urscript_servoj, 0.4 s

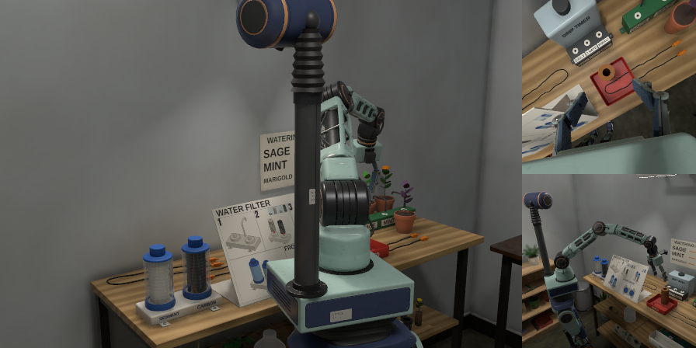R joints 16 52 -35 64 43 61 125, 630 -351 251, 30 0 -96, 0 -100 0, 100. Torso joints 441. Base. Camera -1157 584 777, 93 -30 -23, -31 -95 -1
servoj([0.2858, 0.8992, -0.6066, 1.1213, 0.7444, 1.0692, 2.1826])
rq_move(70)
set_torso([0.441])
set_base([0.000, 0.000, 0.0000])

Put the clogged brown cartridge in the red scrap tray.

servoj([0.2872, 0.8854, -0.6101, 1.1327, 0.7385, 1.0828, 2.1805])
